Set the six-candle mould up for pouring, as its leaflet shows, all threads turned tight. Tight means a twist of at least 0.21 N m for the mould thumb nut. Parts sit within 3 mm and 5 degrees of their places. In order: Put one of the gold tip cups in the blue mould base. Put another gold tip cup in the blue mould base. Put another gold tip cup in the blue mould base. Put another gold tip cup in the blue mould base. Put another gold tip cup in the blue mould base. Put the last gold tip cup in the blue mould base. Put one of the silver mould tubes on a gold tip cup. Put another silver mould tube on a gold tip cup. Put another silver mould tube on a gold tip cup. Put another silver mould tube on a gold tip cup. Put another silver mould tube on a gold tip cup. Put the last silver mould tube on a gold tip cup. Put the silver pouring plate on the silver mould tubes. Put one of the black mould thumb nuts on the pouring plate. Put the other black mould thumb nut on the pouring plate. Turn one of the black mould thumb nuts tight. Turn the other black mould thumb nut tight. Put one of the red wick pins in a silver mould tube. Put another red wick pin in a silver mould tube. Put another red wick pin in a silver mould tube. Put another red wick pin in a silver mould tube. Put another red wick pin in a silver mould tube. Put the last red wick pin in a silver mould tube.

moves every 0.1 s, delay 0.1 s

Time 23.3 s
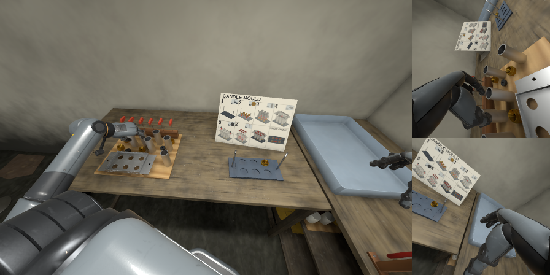C545 R622588294500600500532500595096t517487622i529606623m506607625r482607621e616554181 L404624375488587548410511458028t517484624i526424625m506456575r487459567e390597257 E527545

L447513502500495501500
L450518506500495501500
L453525511500495501500
L461530514500496501500
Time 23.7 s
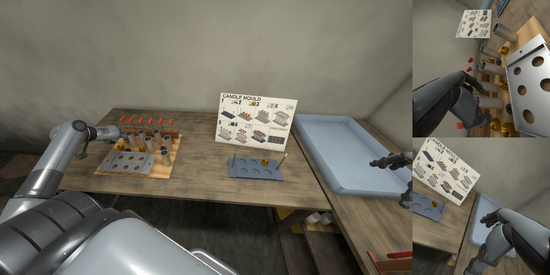C544 R622588294500600500532500595096t517487622i529606623m506607625r482607621e616554181 L381631377484587547413510451028t517484624i526424625m506456575r487459567e390596259 E527545

L471534517500497501500
L482531516
L490525513
L496515508500499501500
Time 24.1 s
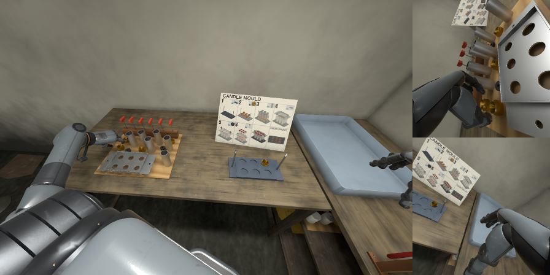C545 R622588294500600500532500595096t517487622i529606623m506607625r482607621e616554181 L370645383482587547415510449028t517484624i526424625m506456575r487459567e392597269 E527545

hold
L500500500
hold
L500500500
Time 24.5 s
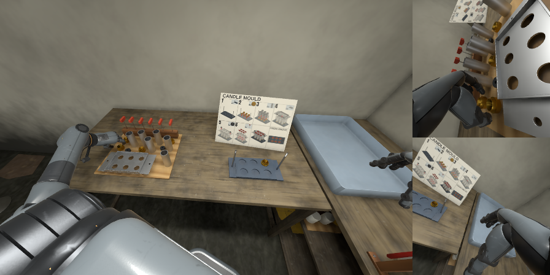C544 R622588294500600500532500595096t517487622i529606623m506607625r482607621e616554181 L369647385481586547415510448028t517484624i526424625m506456575r487459567e393598273 E527545

hold
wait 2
L500507502
L500513505
L500514506
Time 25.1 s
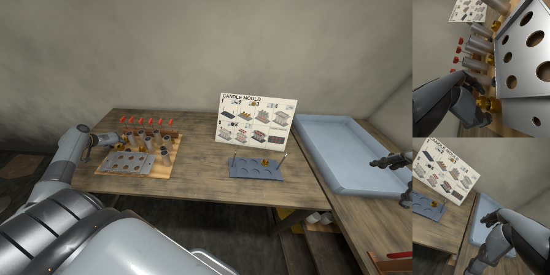C544 R622588294500600500532500595096t517487622i529606623m506607625r482607621e616554181 L369650385481586547415510448028t517484624i526424625m506456575r487459567e393598273 E527545

L499509505
L499505502
hold
L500500500
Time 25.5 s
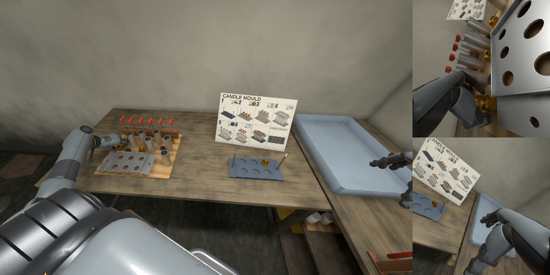C545 R622588294500600500532500595096t517487622i529606623m506607625r482607621e616554181 L369653387481586547415510448028t517484624i526424625m506456575r487459567e395599276 E527545

hold
Lt500497500i500504500
Lt500495500i499506500
Lt500495500
Lt500495500i499506500
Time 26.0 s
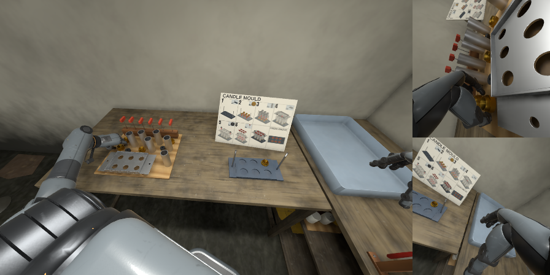C545 R622588294500600500532500595096t517487622i529606623m506607625r482607621e616554181 L369653387481586547415510448024t517482624i526427625m506456575r487459567e395599277 E527545

Lt500496500i499506500
Lt500496500i499506500
Lt500499500i500502500
Lt501493499i500508498m500500499r500500499
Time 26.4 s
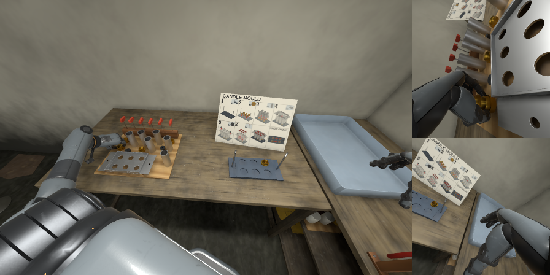C545 R622588294500600500532500595096t517487622i529606623m506607625r482607621e616554181 L369653387481586547415510448017t517478624i525432626m506456575r487459567e395599277 E527545

L500499500t501493498m500500497r500500498
L500494498t500491498i499509497r500500497
L501487496t500491498i499509497m500500497r500500497
L505476494t501490498i499510497m500500497r500500497
L509466492500500499500t502489498i499510497m500500497r500500497
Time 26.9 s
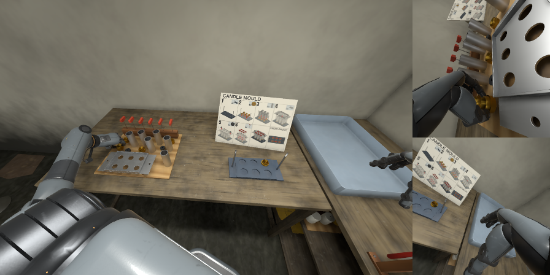C545 R622588294500600500532500595096t517487622i529606623m506607625r482607621e616554181 L369651386481587546415509448015t516476623i525434625m506456572r487459564e394599274 E527545

L516459489t502488498i499511497m500500497r500500497
L524456488t503487498i499512497m500500497r500500497
L533459487500499500500t503486497i499513496m500500497
L540464488t503485497i499515496m500500497r500499498
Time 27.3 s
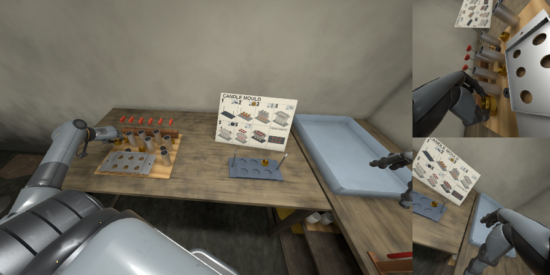C545 R622588294500600500532500595096t517487622i529606623m506607625r482607621e616554181 L376634382481587546415510448014t516476624i525434625m506456568r487459560e390596265 E527545

L546471489t503484496i499516495
L549476490500499499500t503483496i499517495r500499499e499498486
L551481491t503482495i499518494
L553486492t503481495i498519493m500499500
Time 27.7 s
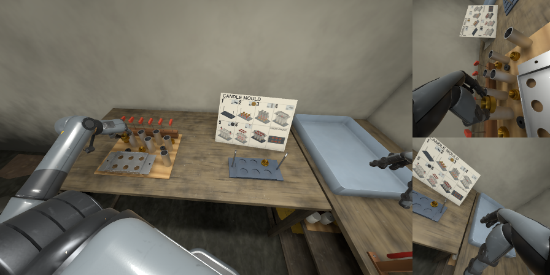C545 R622588294500600500532500595096t517487622i529606623m506607625r482607621e616554181 L395620377480587546416510446014t516476624i525435625m506456565r487458558e389595257 E527545

L554489493500499500500
L554491494t504479494i498521492m500499499r500499499
L555494494500499499500
L556496494
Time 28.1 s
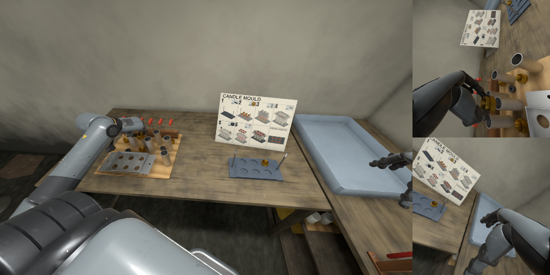C545 R622588294500600500532500595096t517487622i529606623m506607625r482607621e616554181 L419616373479587545417509445014t515475623i525435625m506455565r487458558e390597256 E527545

L555497494501499499500
L555497494
L555497494500499499500
L555498495
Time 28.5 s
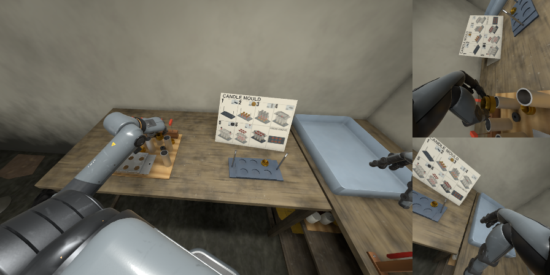C545 R622588294500600500532500595096t517487622i529606623m506607625r482607621e616554181 L443614371479587546418510443014t515475623i525435625m506455564r486457557e394602262 E527545

L555498495500499500500e519514528
L554498494500499500500
L555498494500499499500
L555498494500499499500
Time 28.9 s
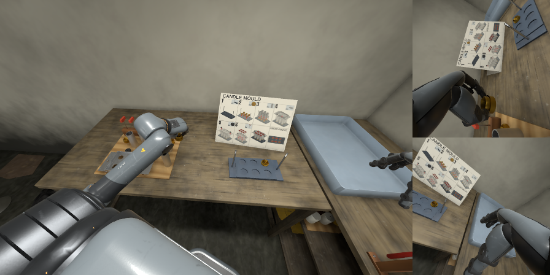C545 R622588294500600500532500595096t517487622i529606623m506607625r482607621e616554181 L467614368478587545419510441014t515475623i525435625m506455564r486457557e402608274 E527545

L555497495500499500500
L554498495500499500500t506479494m500500499r500500499
L554498495
L555498494500499499500
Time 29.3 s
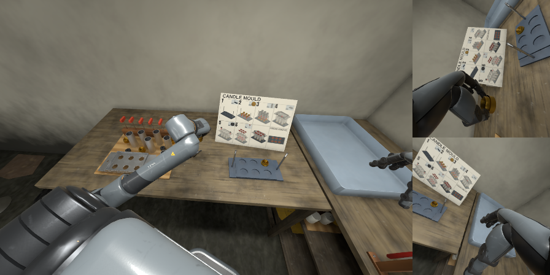C545 R622588294500600500532500595096t517487622i529606623m506607625r482607621e616554181 L492613366477587544421510440014t515475623i525435625m506455564r486457557e416612288 E527545

L555499494
L555500495500499500500
L555502495500499500500
L555505494500499499500
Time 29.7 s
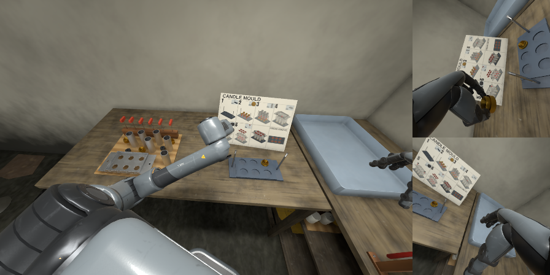C545 R622588294500600500532500595096t517487622i529606623m506607625r482607621e616554181 L516613364476587544422510438014t517475624i525435625m506455563r486457556e435614299 E527545

L553510494
L552514495500500499500
L550519495500499499500
L547526495
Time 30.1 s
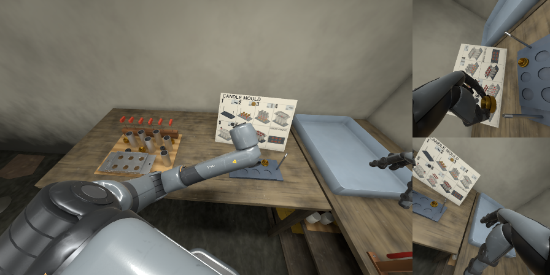C545 R622588294500600500532500595096t517487622i529606623m506607625r482607621e616554181 L540617361475587543423510437014t517475624i525435625m506455563r486457556e454613304 E527545

L542535496
L534542496e519495501
L523546497500500499500e509495505
L512545499e504499500
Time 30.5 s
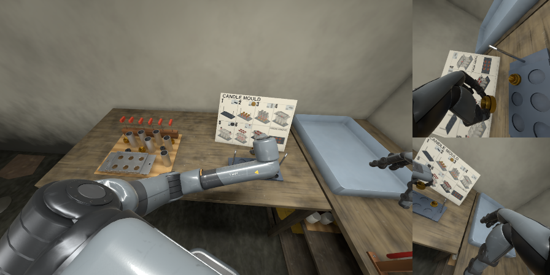C545 R622588294500600500532500595096t517487622i529606623m506607625r482607621e616554181 L558632359474586543424510436014t517475624i525435625m506455563r486457556e467611303 E527545

L504537500499500499500e502503496
L501525500
L499513500
hold
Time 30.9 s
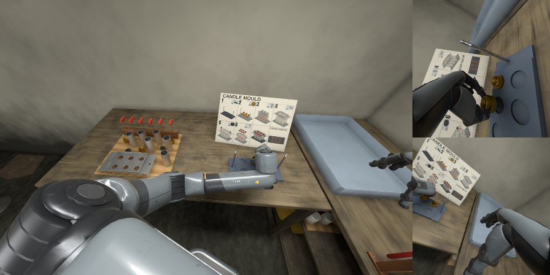C545 R622588294500600500532500595096t517487622i529606623m506607625r482607621e616554181 L562647359474587543424510435014t517475624i525435625m506455563r486457556e468611303 E527545

hold
L499500500
hold
hold
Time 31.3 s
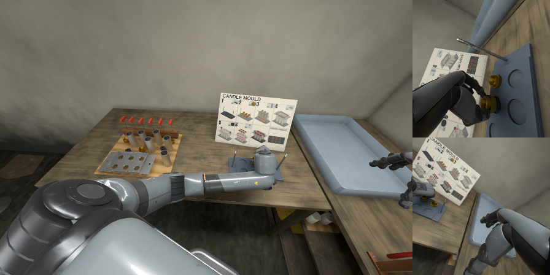C545 R622588294500600500532500595096t517487622i529606623m506607625r482607621e616554181 L562648359475587543424510436014t517475624i525435625m506455563r486457556e468611302 E527545

hold
L499504500501500500500
L499508500502500500500
L500509500e499499502
L500507500e499497505
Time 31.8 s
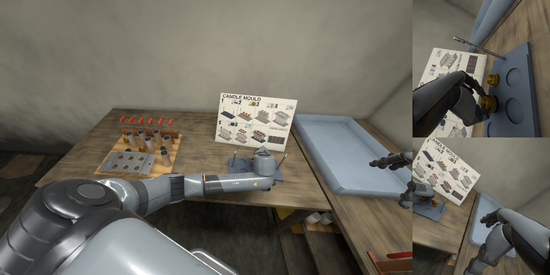C545 R622588294500600500532500595096t517487622i529606623m506607625r482607621e616554181 L562650359475586544424511436014t517475624i525435625m506455563r486457556e468612302 E527545

L500505500e498496506
L500503500e499497505
L500502500e499498503
hold
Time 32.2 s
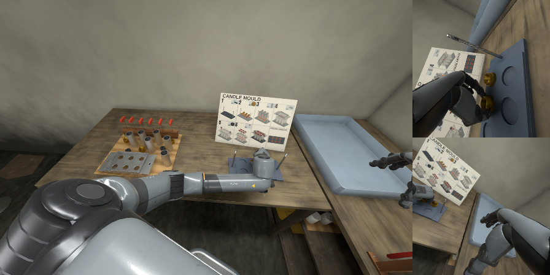C545 R622588294500600500532500595096t517487622i529606623m506607625r482607621e616554181 L562653359475586545424511436014t517475624i525435625m506455563r486457556e467610304 E527545

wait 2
L500502500t502489498i499511497
Lt501500500i500501500
Lt500501500i500499500
Lt500502500i500498500
Li500498500
Lt501502500i500497500
Lt501508500i501490500m500501504r500501504
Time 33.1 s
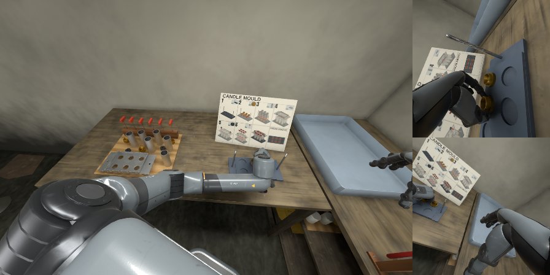C544 R622588294500600500532500595096t517487622i529606623m506607625r482607621e616554181 L562653359475586545424511436018t516478624i525432625m506455563r486457556e467610305 E527545

Lt502510500i501489499m500502507r500501505
Li501493500m500501508r500501505
Lt500501500i500499500m500500506r500501505
Lt500499500m500499505r500501505
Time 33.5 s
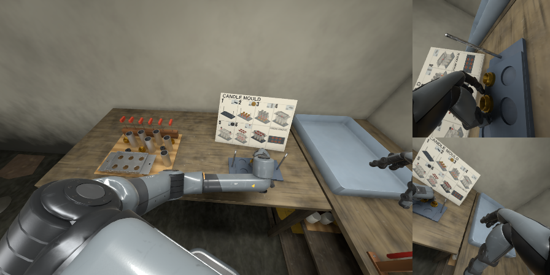C545 R622588294500600500532500595096t517487622i529606623m506607625r482607621e616554181 L562653359475586545424511436030t517486624i526422625m506457570r487458561e467610304 E527545

Lt500498500m500500503r500501505
L499494500t500498500m500500502
L499484500
L497471501
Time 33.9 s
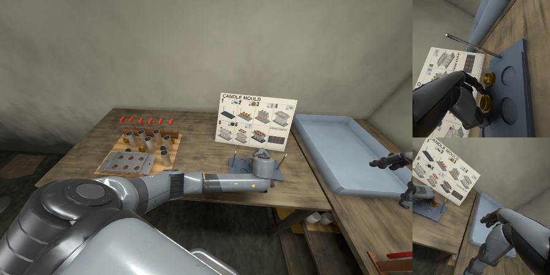C545 R622588294500600500532500595096t517487622i529606623m506607625r482607621e616554181 L562652359475586545424511436028t517485624i526424625m506456574r487460566e467610304 E527545

L493459503
L485454506500499500500
L476456510500498500500
L467462513499498500500e477494511
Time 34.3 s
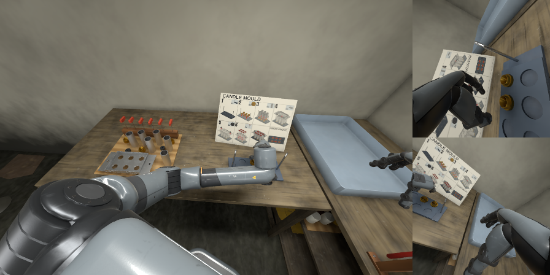C545 R622588294500600500532500595096t517487622i529606623m506607625r482607621e616554181 L558636361475586545424512436027t517484624i526424625m506456575r487460567e464609307 E527545

L459469516499498500500
L454475518499497500500
L453481518499497500500
L452486519499497500500
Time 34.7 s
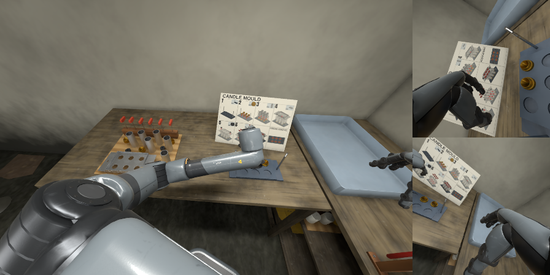C545 R622588294500600500532500595096t517487622i529606623m506607625r482607621e616554181 L542622367475587543427511433027t517484624i526424625m506456575r487460567e452607311 E527545

L451490519499497500500
L450493519499497499500e462495496
L449494519499497499500
L449495518499497500500
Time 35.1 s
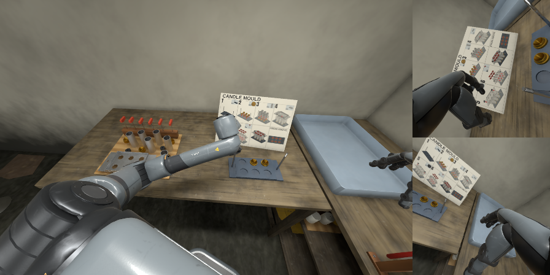C545 R622588294500600500532500595096t517487622i529606623m506607625r482607621e616554181 L520617376474588540430511430027t517484624i526424625m506456575r487460567e435606310 E527545

L449495517498497500500
L449495516498496499500
L448495515499496499500
L448495513499497500500
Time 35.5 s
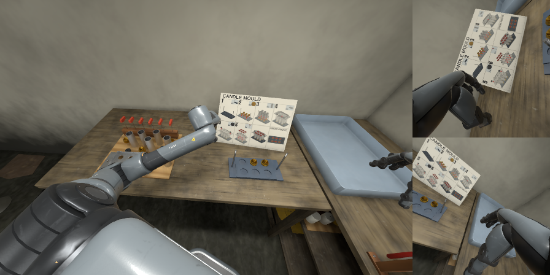C545 R622588294500600500532500595096t517487622i529606623m506607625r482607621e616554181 L497615383474589537433511426027t517484624i526424625m506456575r487460567e420603305 E527545

L447495512499497500500
L447495511499496499500
L447495509499496499500
L447495508498496500500
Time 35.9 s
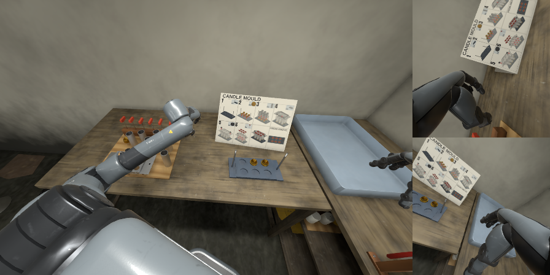C545 R622588294500600500532500595096t517487622i529606623m506607625r482607621e616554181 L474613389473590534437510423027t517484624i526424625m506456575r487460567e407599298 E527545

L446495506498497500500
L447496505499497499500
L446496504499496499500
L446495503499496500500
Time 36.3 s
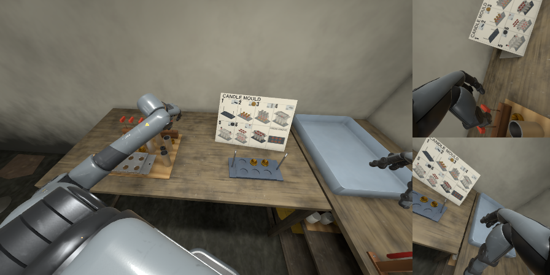C545 R622588294500600500532500595096t517487622i529606623m506607625r482607621e616554181 L450611391473591531441510420027t517484624i526424625m506456575r487460567e397595289 E527545

L446495501499497500500
L446497501498497500500
L446499501498496500500
L447503502499496499500
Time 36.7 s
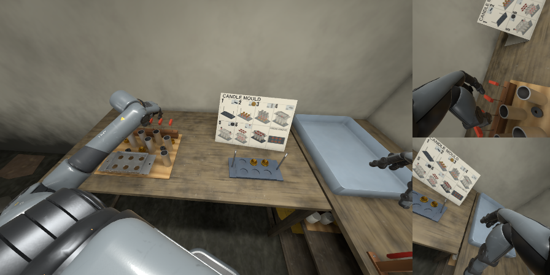C545 R622588294500600500532500595096t517487622i529606623m506607625r482607621e616554181 L426609392473592528445509417027t517484624i526424625m506456575r487460567e391592281 E527545

L447508502499497499500
L449513503499497500500
L450519505499497500500
L453525507499497500500
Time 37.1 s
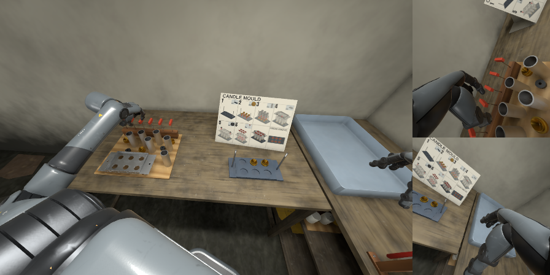C545 R622588294500600500532500595096t517487622i529606623m506607625r482607621e616554181 L403612393473593525449508414027t517484624i526424625m506456575r487460567e389591276 E527545

L457531508499498500500
L462537508499498500500
L467540509500498500500
L473543510500498500500
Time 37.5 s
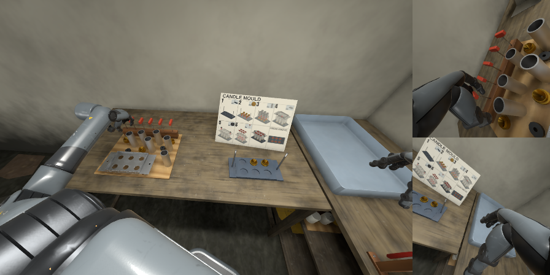C545 R622588294500600500532500595096t517487622i529606623m506607625r482607621e616554181 L384625396473594522452507413027t517484624i526424625m506456575r487460567e390591278 E527545

L479543510500498500500
L486537508
L491527506
L496515504500500500500
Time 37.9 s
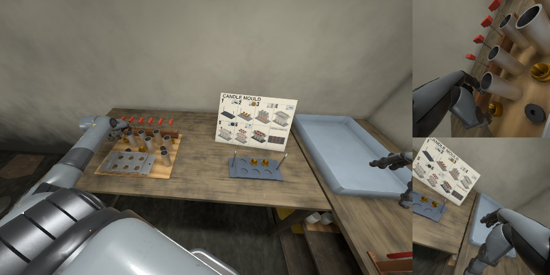C545 R622588294500600500532500595096t517487622i529606623m506607625r482607621e616554181 L374644400473594521454507411027t517484624i526424625m506456575r487460567e394594283 E527545

L499506502
hold
hold
hold
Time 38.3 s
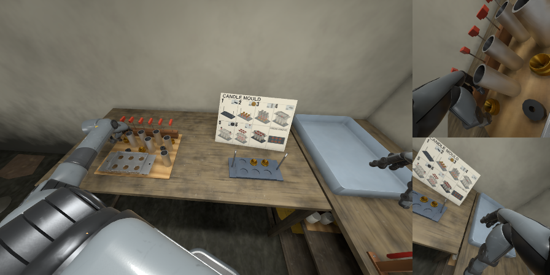C545 R622588294500600500532500595096t517487622i529606623m506607625r482607621e616554181 L373648401473594521454507411027t517484624i526424625m506456575r487460567e395595286 E527545

hold
L498506502
L495512504
L496513504
L497510503
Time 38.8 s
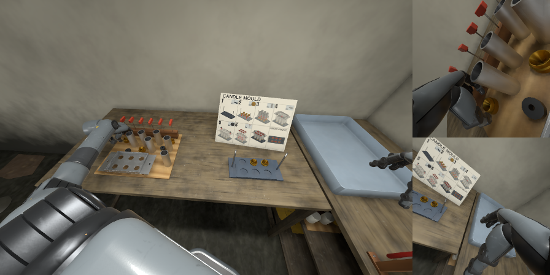C544 R622588294500600500532500595096t517487622i529606623m506607625r482607621e616554181 L372650402473594521454507411027t517484624i526424625m506456575r487460567e396595288 E527545

L499505501
hold
L500500500
hold
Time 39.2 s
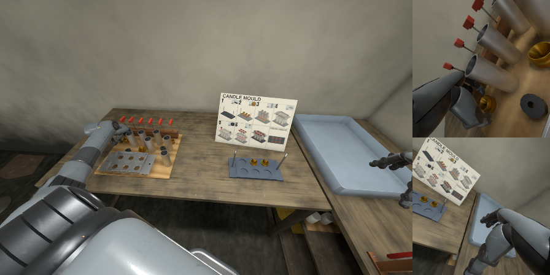C545 R622588294500600500532500595096t517487622i529606623m506607625r482607621e616554181 L371653403473594521454507411027t517484624i526424625m506456575r487460567e397595289 E527545

L500500500
Lt500498500i500504500
Lt500495500i499506500
hold
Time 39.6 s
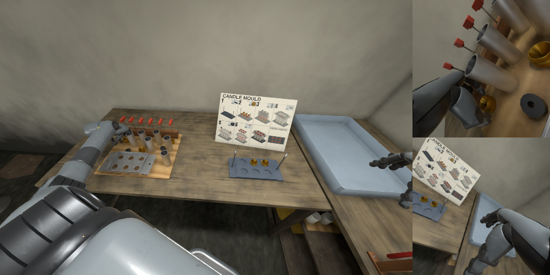C545 R622588294500600500532500595096t517487622i529606623m506607625r482607621e616554181 L371653403473594521454507411026t517483624i526425625m506456575r487460567e397595289 E527545

Lt500496500i499506500
Lt500496500i499506500
Lt500496500i499506500
Lt500496500i500501500
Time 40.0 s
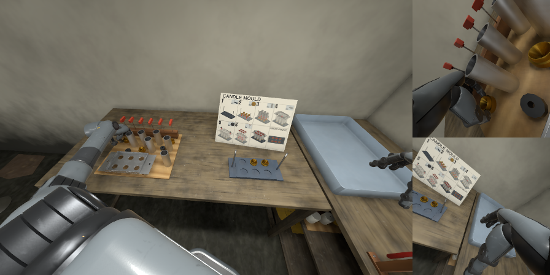C545 R622588294500600500532500595096t517487622i529606623m506607625r482607621e616554181 L371653403473594521454507411018t517478624i525432625m506456575r487460567e397595289 E527545

Lt500497499i499506498
Lt501489498i499514496m500500498r500500498
Lt501482495i498521493m500500497r500500497
L500499500t502479494i498521492
L501494499t503478494m500500497r500500497
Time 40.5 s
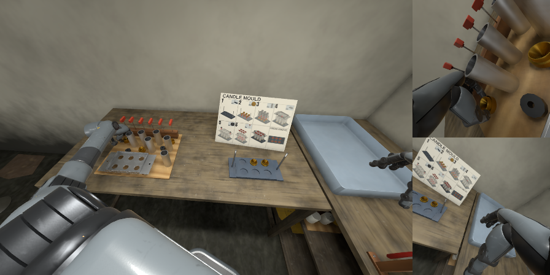C545 R622588294500600500532500595096t517487622i529606623m506607625r482607621e616554181 L371653403473594521454507411015t516477623i525435625m506456573r487460565e397595289 E527545

L502487498t505482495i499517494m500500497r500500497
L504476497t505488498i499511497m500500497
L506465496t505491499i499509498m500500497r500500497
L509457495500501500500t504488498i499511497m500500497
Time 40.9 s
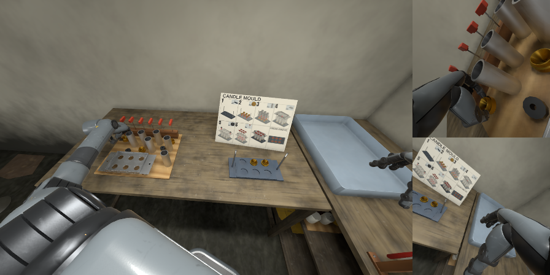C545 R622588294500600500532500595096t517487622i529606623m506607625r482607621e616554181 L372648402473594521454507411014t515476623i525435625m506456569r487460562e395594286 E527545

L513452495t504485497i499514496m500500497r500500497
L518450495500502500500t503483496i499516495m500500497r500499497
L522450494500502500500t503481495i498518493m500500497
L526453494499502500500t503479494i498520492m500499498
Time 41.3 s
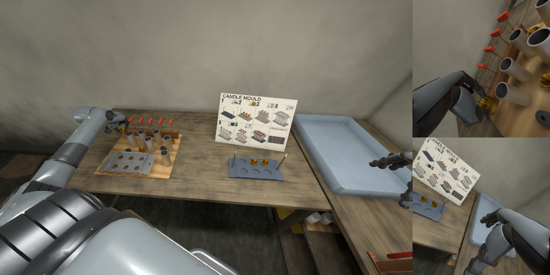C545 R622588294500600500532500595096t517487622i529606623m506607625r482607621e616554181 L378628400473594522453507412014t516476624i525435625m506456566r487459558e390590282 E527545

L531454495499502500500t504478494i498521492r500499499
L536459496500502500500
L541464496500503499500r500499499
L546470497500503499500
